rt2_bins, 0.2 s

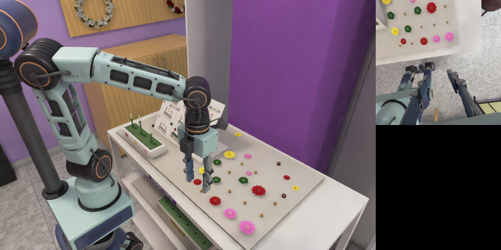R 235 -291 280, -1 0 -100, 6 -100 0, 55. Base. Camera -136 -698 819, 55 65 -53, 75 -66 -4

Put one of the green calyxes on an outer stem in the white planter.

0 144 131 117 128 128 131 154 128 128 128
